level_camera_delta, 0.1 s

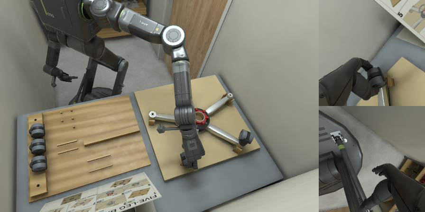R -542 1289 1037, 77 54 35, -63 73 27, 96, tips 15 -12 123, 21 106 124, 4 106 125, -12 107 122, -28 104 102. L 221 827 279, 24 97 4, -22 2 97, 43, tips 15 -17 124, 24 -75 125, 7 -75 125, -10 -43 56, -22 -42 51. Base. Camera 1776, 9 84 54, 99 -11 0

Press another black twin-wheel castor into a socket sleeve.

R501499499500500500500t500500500i500500500m500500500r500500500l500500500 L501506502502500499485t506452480i497523494m499523493r500500500l501500501 B500500500
